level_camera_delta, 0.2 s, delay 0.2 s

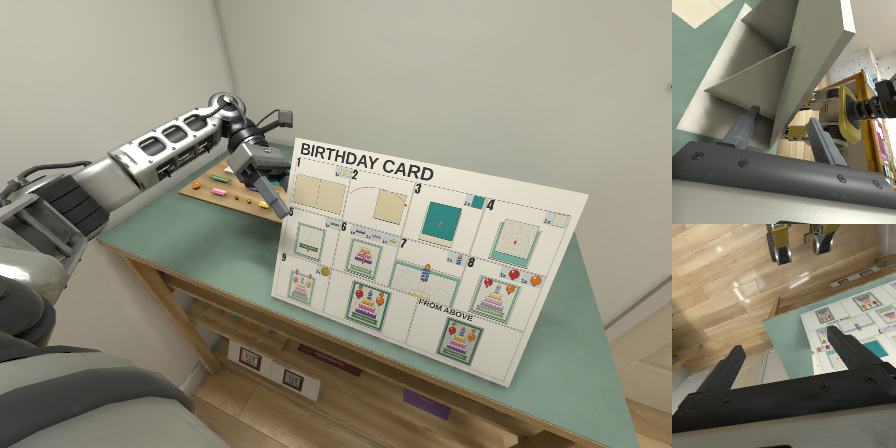R 270 121 62, 0 100 0, -86 0 50, 110. L -77 312 388, 58 55 -59, -34 -50 -80, 64. Base. Head 30 42. Camera 1326, 0 67 74, 100 0 0

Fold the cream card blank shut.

R500500500 L503502497500499500436 B500500500 E500500
